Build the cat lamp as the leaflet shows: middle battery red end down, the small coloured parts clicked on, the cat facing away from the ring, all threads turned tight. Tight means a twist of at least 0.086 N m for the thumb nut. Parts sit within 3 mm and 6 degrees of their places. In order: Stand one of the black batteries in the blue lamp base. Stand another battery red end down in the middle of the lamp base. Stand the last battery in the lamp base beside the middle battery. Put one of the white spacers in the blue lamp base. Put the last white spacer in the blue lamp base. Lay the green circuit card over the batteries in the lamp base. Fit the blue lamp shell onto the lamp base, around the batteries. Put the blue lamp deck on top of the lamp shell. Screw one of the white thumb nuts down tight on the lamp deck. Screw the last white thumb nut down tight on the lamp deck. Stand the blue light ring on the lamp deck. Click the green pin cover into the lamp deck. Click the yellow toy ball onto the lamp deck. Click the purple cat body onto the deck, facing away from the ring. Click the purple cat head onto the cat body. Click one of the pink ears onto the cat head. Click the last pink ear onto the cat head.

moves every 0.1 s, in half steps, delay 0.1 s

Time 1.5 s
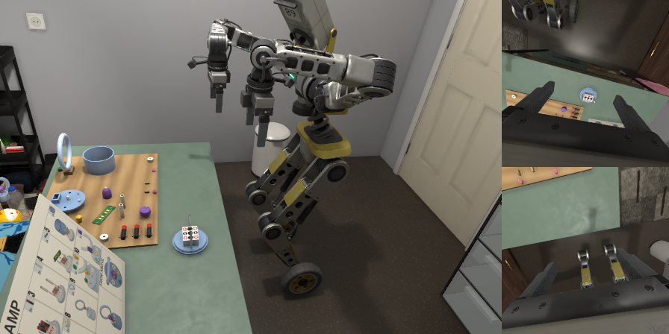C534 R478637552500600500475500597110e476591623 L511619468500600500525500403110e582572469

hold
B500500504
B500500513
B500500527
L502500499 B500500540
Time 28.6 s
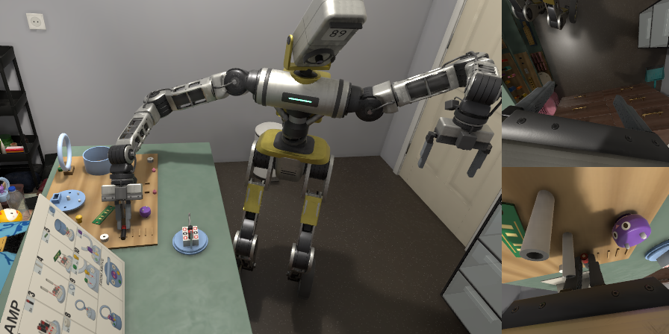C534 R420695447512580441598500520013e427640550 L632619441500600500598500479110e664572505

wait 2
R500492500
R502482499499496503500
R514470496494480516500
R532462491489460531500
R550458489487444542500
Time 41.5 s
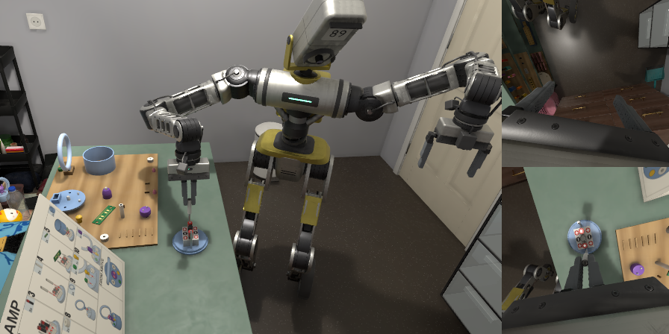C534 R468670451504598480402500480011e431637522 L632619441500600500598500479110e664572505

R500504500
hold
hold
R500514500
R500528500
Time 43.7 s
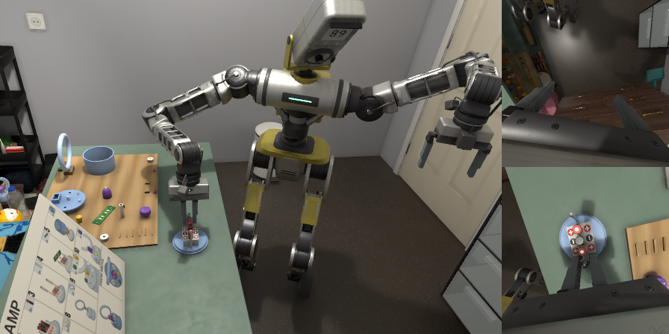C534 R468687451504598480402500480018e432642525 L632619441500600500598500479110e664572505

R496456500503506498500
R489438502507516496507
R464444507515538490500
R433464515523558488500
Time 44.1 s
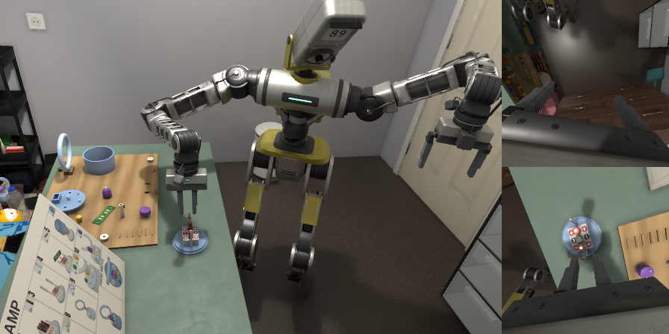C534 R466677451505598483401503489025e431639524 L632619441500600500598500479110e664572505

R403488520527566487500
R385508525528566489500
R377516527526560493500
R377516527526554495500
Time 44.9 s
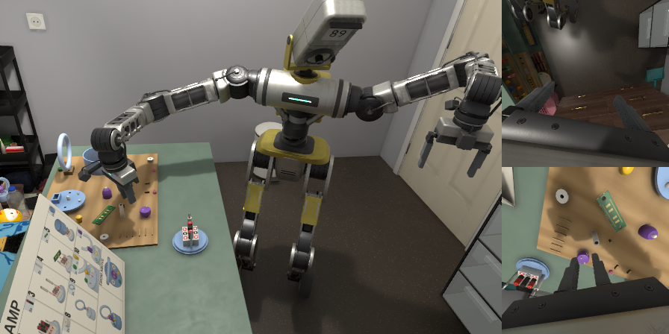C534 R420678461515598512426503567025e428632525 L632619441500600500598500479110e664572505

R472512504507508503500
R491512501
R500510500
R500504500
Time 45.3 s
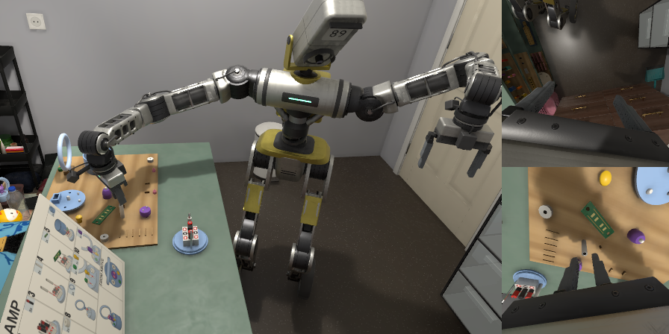C534 R415680462515598515430500571025e429632522 L632619441500600500598500479110e664572505

hold
hold
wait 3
R500510500
R499522498
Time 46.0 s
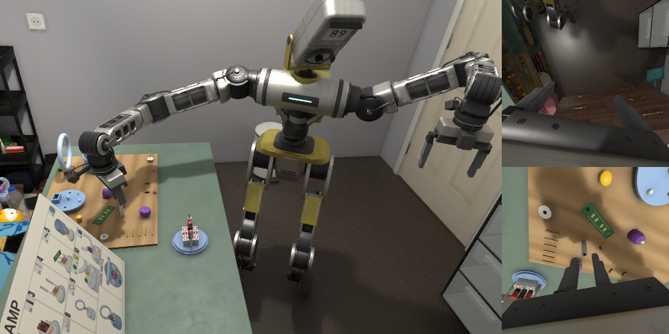C534 R415680462515598515430500571025e429632522 L632619441500600500598500479110e664572505

R501532497
R502534499
R500526500
R498516501
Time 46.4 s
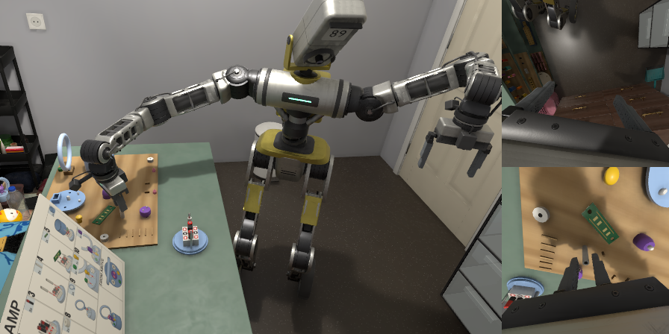C534 R415687462515598515430500571025e430634522 L632619441500600500598500479110e664572505

hold
R500502500
R500500500500500500475
hold
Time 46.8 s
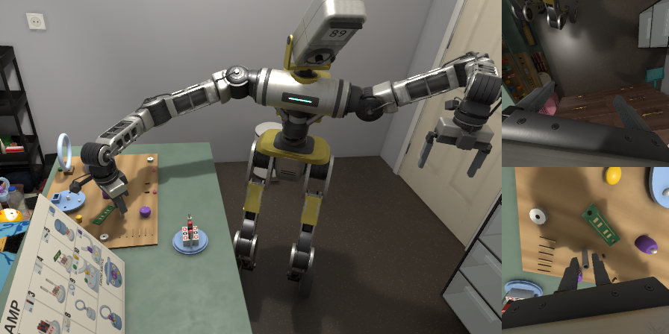C534 R415688462515598515430500571023e430635522 L632619441500600500598500479110e664572505

hold
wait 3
R500492500
R502480499
R504464495
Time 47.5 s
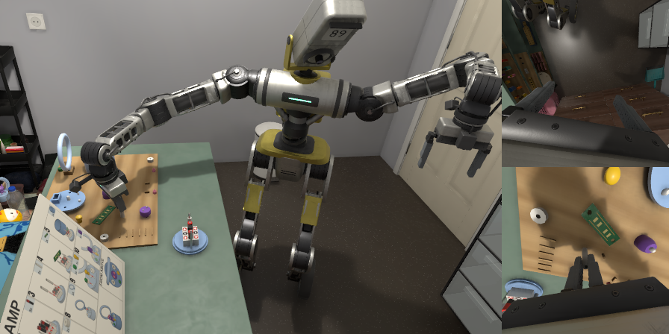C534 R415687462515598515430500571011e430634522 L632619441500600500598500479110e664572505

R514454489500496500500
R547460470497486499500
R580472451497476499500e512488466
R597476444498470501500e516480454
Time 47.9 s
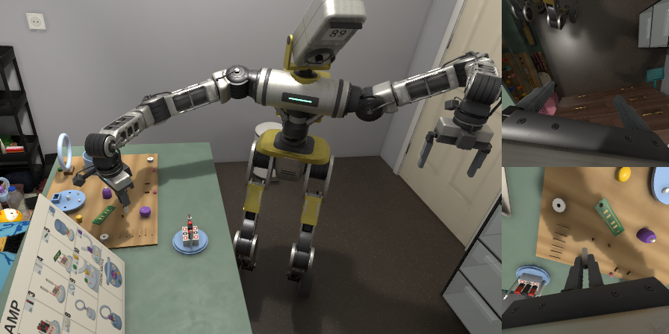C534 R422679457514598515425501566011e430632520 L632619441500600500598500479110e664572505

R600472445498466501500e519472452
R602468451498464501500e522470450
R601466454500462500500e528468448
R600466456502460499500e536462441
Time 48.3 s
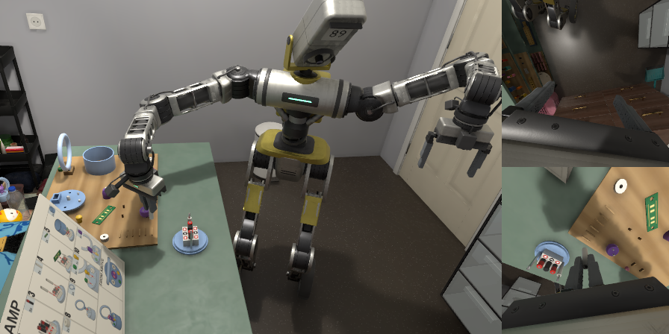C534 R444672446508598517410500544011e434627510 L632619441500600500598500479110e663572505

R599466457502460499500e541460442
R589470461502462499500e545462445
R578480466502466499500e545468452
R556496473502476499500
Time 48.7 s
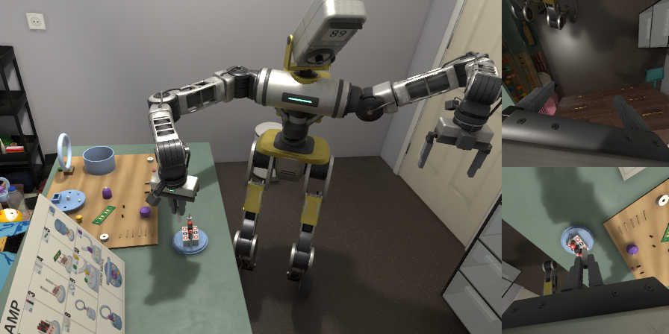C534 R465665437503598520401500515011e444618497 L632619441500600500598500479110e663572505

R536512482502486499500
R517516489500492500500
R505514497
R500508500
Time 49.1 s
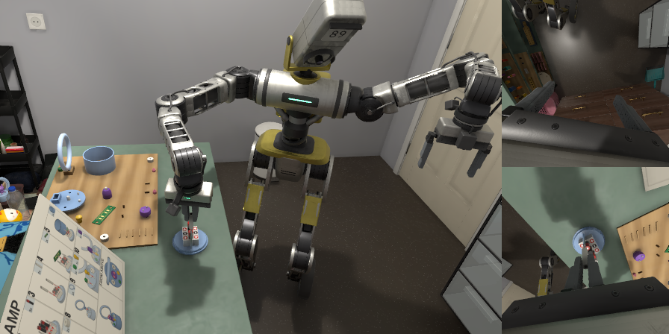C534 R472667433501598521400500505011e450617491 L632619441500600500598500479110e663572505

hold
hold
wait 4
R500506500
R498510501
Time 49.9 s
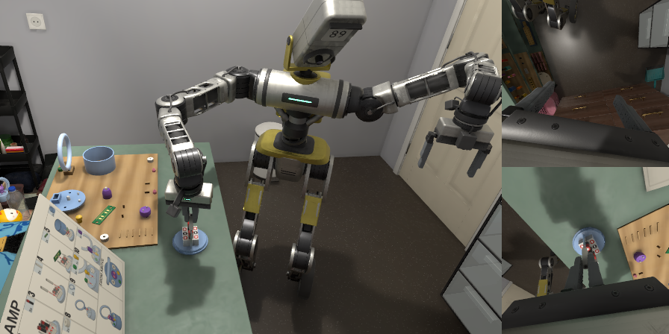C534 R472668433501598521400500505011e450617491 L632619441500600500598500479110e663572505

R498514501
R499514498
R500510500
R500504500
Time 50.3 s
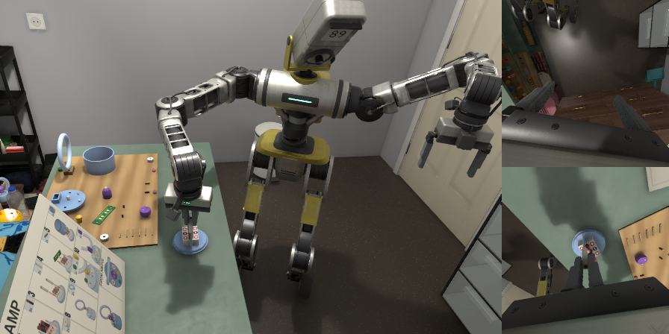C534 R472671433501598521400500505011e450619491 L632619441500600500598500479110e663572505

hold
hold
R502514499
R500528500
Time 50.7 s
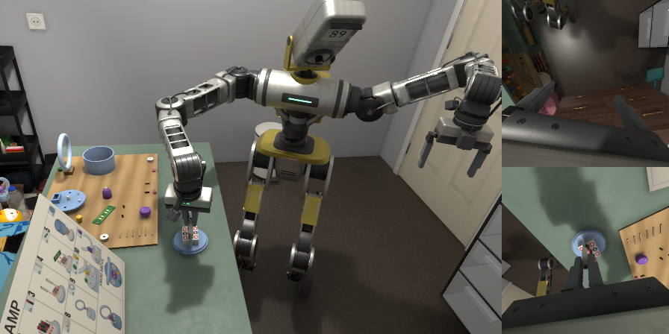C534 R472672433501598521400500505011e450619491 L632619441500600500598500479110e663572505

R500540500
R500546500
R500548500
R500544500
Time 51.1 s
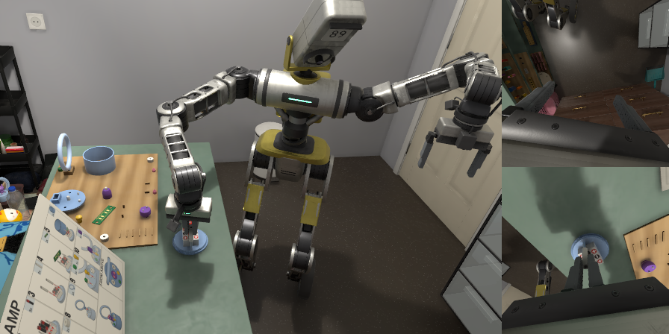C534 R472681433501598521400500505011e451623491 L632619441500600500598500479110e663572505

R500534500
R500522500
hold
hold
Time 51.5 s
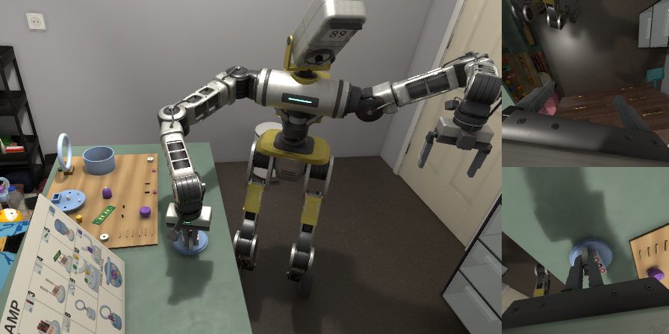C534 R472687433501598521400500505011e451626491 L632619441500600500598500479110e663572505

R500502500502500499510
R500502500502500499508
hold
hold
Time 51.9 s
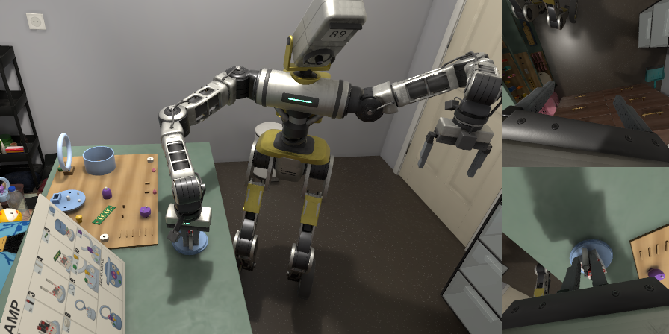C534 R472687433501598522400500505019e452626491 L632619441500600500598500479110e663572505

hold
hold
R500492500
R500480500498502501500
R499458498498516504500
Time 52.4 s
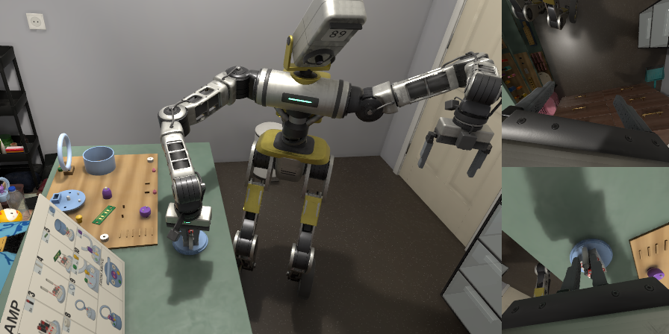C534 R472686433501598521400500505019e452626491 L632619441500600500598500479110e663572505

R497440499499534506500
R491438501498556511500
R480448506497576514520
R470460512495584515500
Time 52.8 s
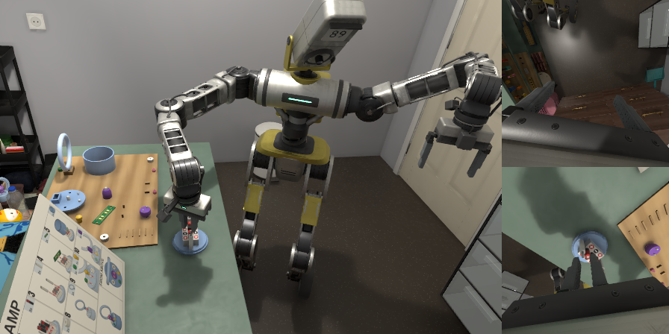C534 R470674433501598519407494537019e449621492 L632619441500600500598500479110e663572505

R460470519495584515500
R451482524497586514500
R443490530496586512500
R434498534496586512500
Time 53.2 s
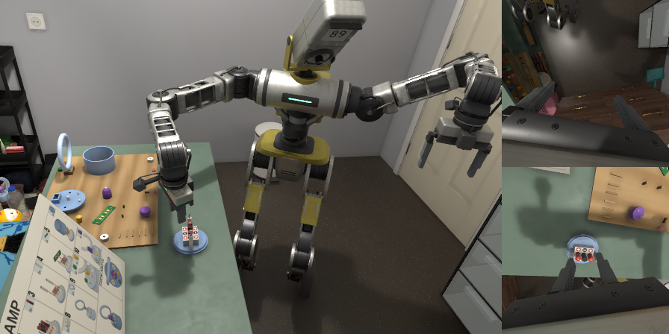C534 R461668438501599515450488586039e442618498 L632619441500600500598500479110e663572505

R429506537496586512500
R423514540497586509500
R418518543497586509500
R415524545497586509500
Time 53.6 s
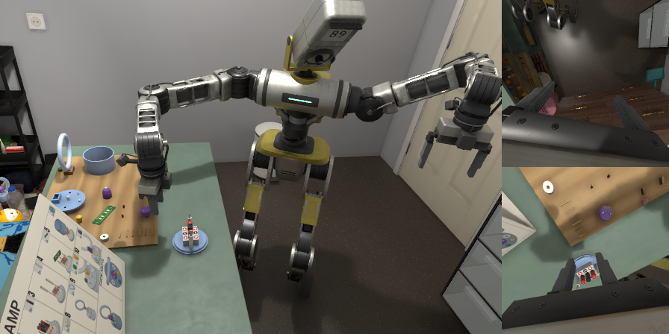C534 R444670446501599510515490598039e433619510 L632619441500600500598500479110e663572505

R412530545495586508500
R411534543494586506500
R411538543494586506500
R412540540497586507500
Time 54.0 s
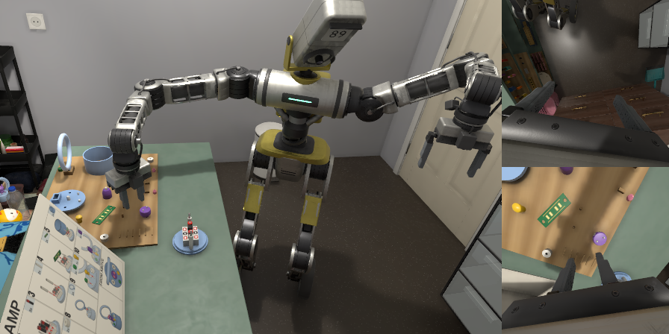C534 R425677456501600506573495569039e427620523 L632619441500600500598500479110e663572505

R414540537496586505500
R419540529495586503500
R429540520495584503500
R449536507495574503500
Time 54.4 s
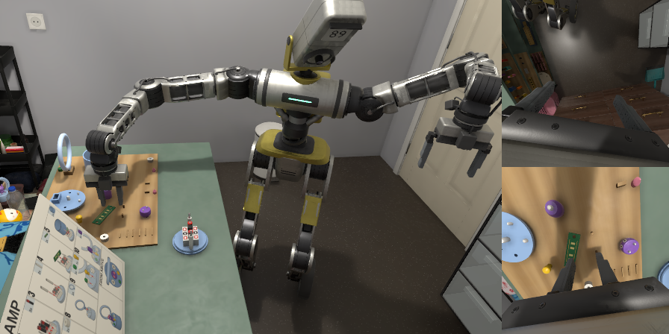C534 R406686463501600502600499509039e424622531 L632619441500600500598500479110e663572505

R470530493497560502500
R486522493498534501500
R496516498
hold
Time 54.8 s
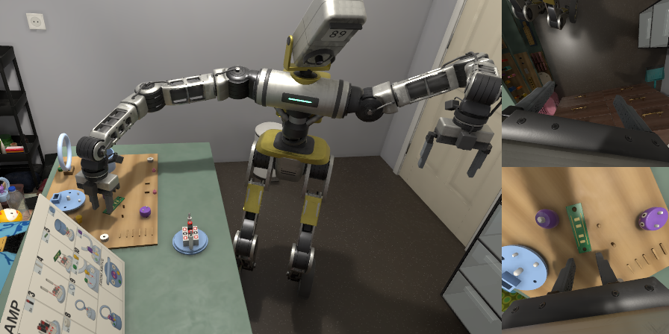C534 R400692463501600500596499473039e425625530 L632619441500600500598500479110e663572505

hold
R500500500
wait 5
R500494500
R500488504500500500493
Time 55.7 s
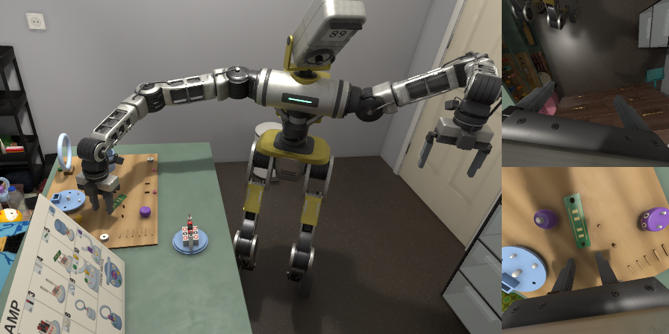C534 R400693463500600500596500474039e425625530 L632619441500600500598500479110e663572505

R505486523
R510486541
R517488556
R521492558
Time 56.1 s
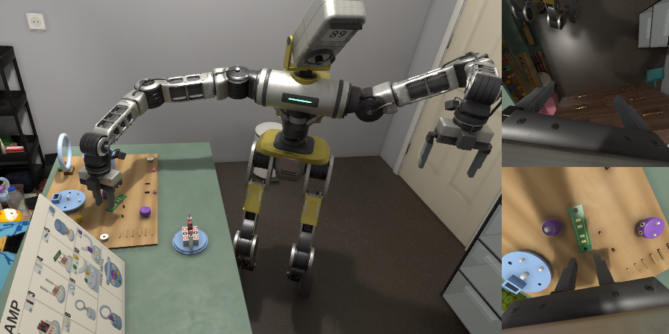C534 R402690468500600500596500474032e423623536 L632619441500600500598500479110e663572505

R518506546
R510518527
R505520511
R502514503
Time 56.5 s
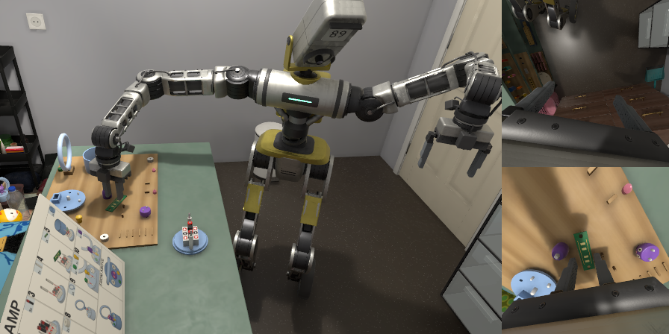C534 R405691478500600500596500474032e422621546 L632619441500600500598500479110e663572505

R500506500
hold
hold
hold
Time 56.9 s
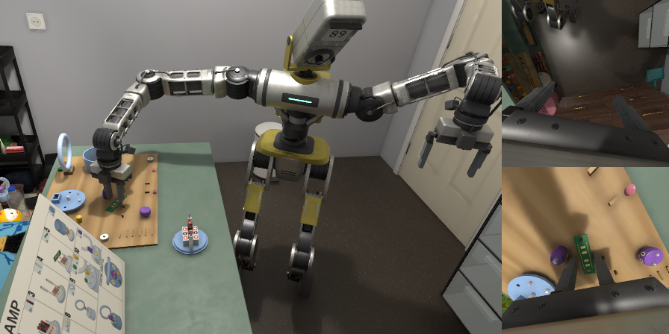C534 R405692478500600500596500474032e422621546 L632619441500600500598500479110e663572505

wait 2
R500512500
R500522500
R500522500
R500514500
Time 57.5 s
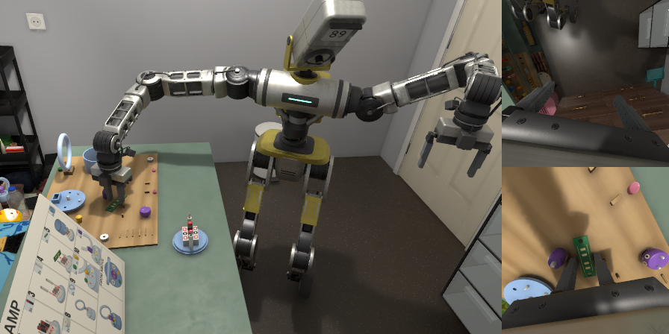C534 R405695478500600500596500473032e422622546 L632619441500600500598500479110e663572505

R500508500
hold
hold
R500500500500500500468
hold
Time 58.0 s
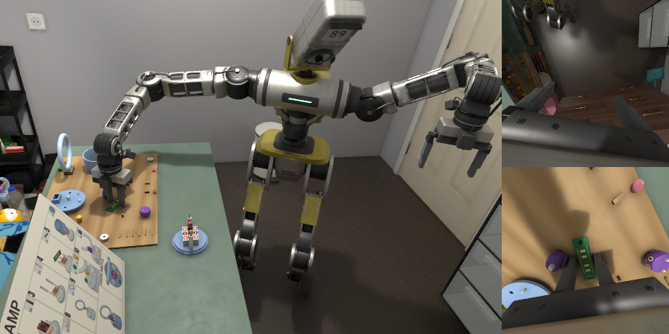C534 R405697478500600500596500474032e422622545 L632619441500600500598500479110e663572505

hold
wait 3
R500492500
R503480498
R517462489501494502500
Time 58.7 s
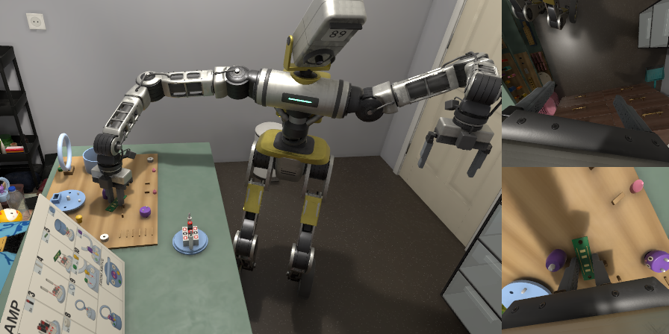C534 R405696478500600500596500474025e422622545 L632619441500600500598500479110e663572505

R537450481501486502500e499484498
R568446465500480500500e500488486
R590450451500478500500e502496470
R602460444501478502500e505502456
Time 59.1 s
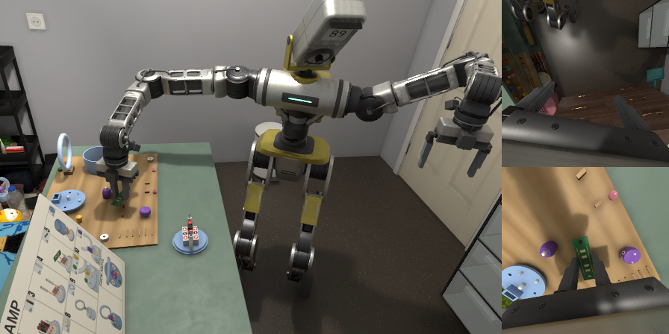C534 R414686473500600500598500482025e422620544 L632619441500600500598500479110e663572505

R606464443500480500500e508502442
R608470442500480500500e513504432
R610474441500480500500
R608476439500482500500
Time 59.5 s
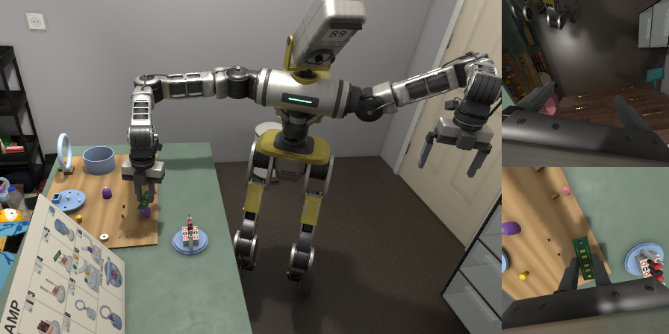C534 R437678461499600500600501499025e424620532 L632619441500600500598500479110e663572505

R607480440502482499500
R599486443501482497500
R586490449499484498500
R562502463499486498500
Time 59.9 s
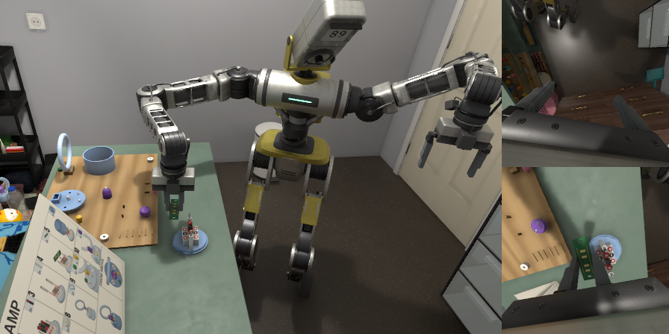C534 R460674448499600500599501513025e431622514 L632619441500600500598500479110e663572505

R539514475499490498500
R518518488
R505514497500498500500
R500508500
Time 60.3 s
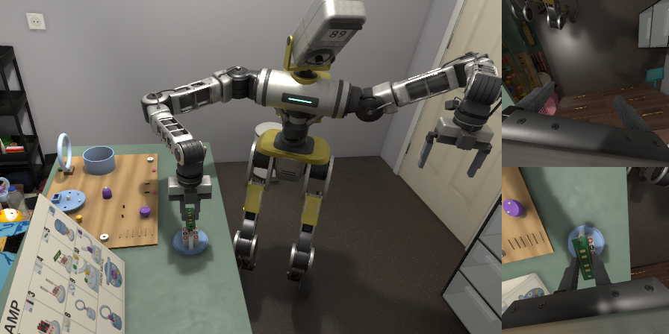C534 R470676442500600500598500520025e436623506 L632619441500600500598500479110e663572505

hold
hold
R500500500
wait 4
R500504500
R500508500501500497500
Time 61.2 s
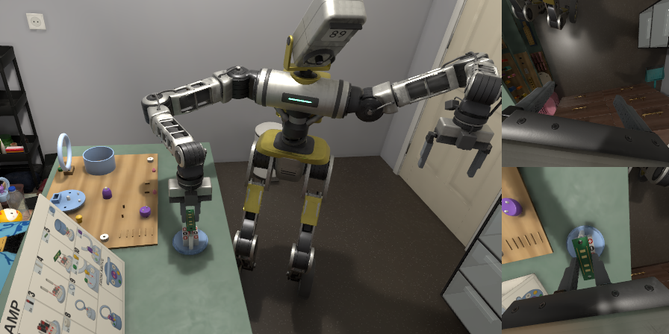C534 R470677442500600500598500521025e436624506 L632619441500600500598500479110e663572505

R498512501
R498514501
R500510500
hold
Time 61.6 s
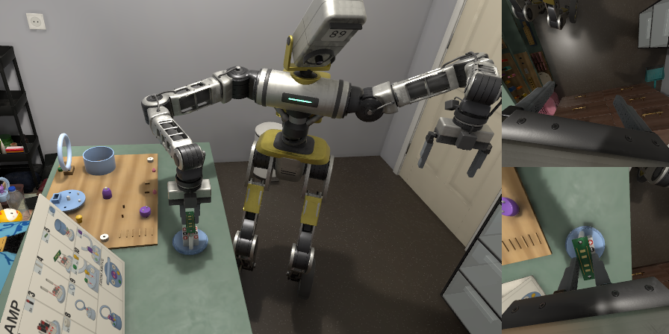C534 R470679442501600500598499521025e436625506 L632619441500600500598500479110e663572505

hold
hold
R500504500
R500510500
R500514500
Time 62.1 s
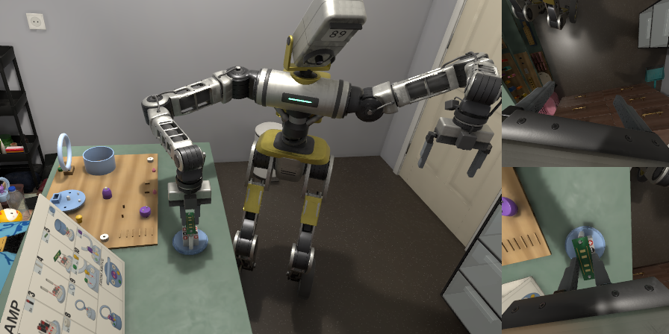C534 R470680442501600500598499521025e436625506 L632619441500600500598500479110e663572505

R500514500
R500510500
R500506500
hold
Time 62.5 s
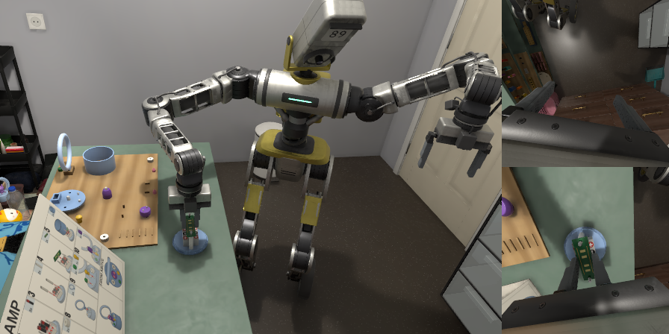C534 R470683442501600500598499521025e437626506 L632619441500600500598500479110e663572505

hold
R500502500500500500510
R500502500500500500507
hold
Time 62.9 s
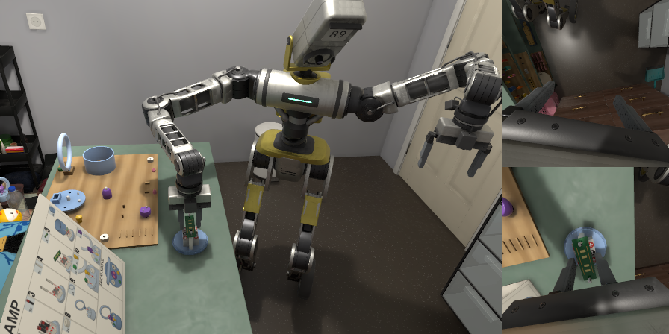C534 R470683442501600500598499521035e437626506 L632619441500600500598500479110e663572505

hold
hold
hold
R500490500
R496482505
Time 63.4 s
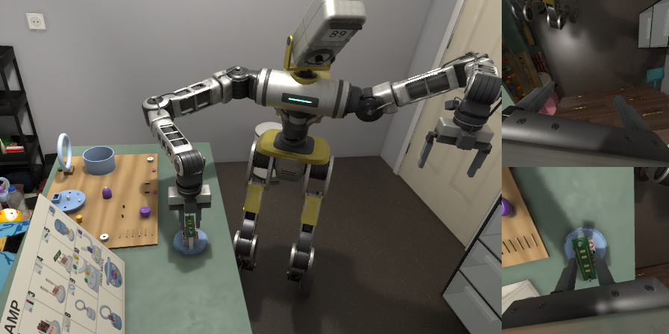C534 R470683442501600500598499521032e437626506 L632619441500600500598500479110e663572505

R480478525
R458480549500500500540
R433486570500500500540
R417492585502498499540
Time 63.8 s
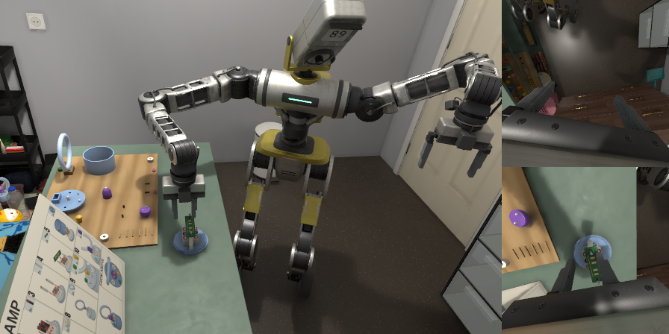C534 R463678450501600500598499521055e432624512 L632619441500600500598500479110e663572505

R408496590502498499540
R407498591
R406498590
R405496588502498499500
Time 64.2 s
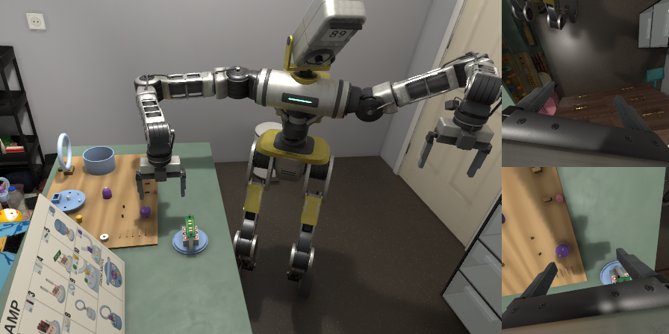C534 R443677469501600500598499521110e423621536 L632619441500600500598500479110e663572505

R401496586
R401498586
R401498586
R402498585501498502500
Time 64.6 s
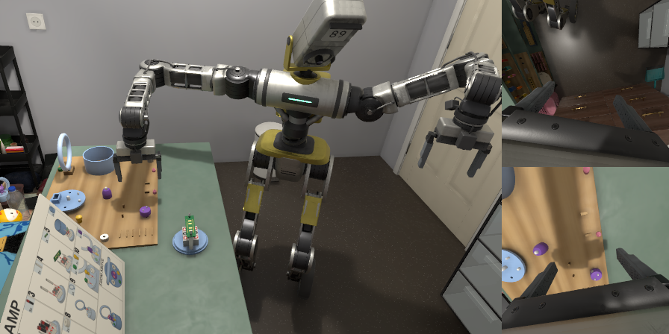C534 R421677488502600501597498522110e422615558 L632619441500600500598500479110e663572505

R401496583
R400496584
R400496584e513488542
R402496580498498501500e511496531
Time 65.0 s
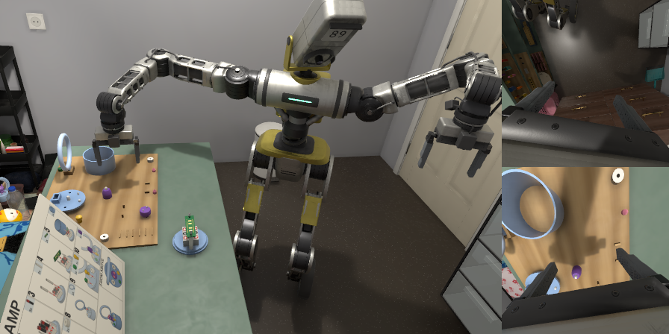C534 R399676507501600501597499523110e425610571 L632619441500600500598500479110e663572505

R410496575
R420498568499498503500
R440506551
R461512535
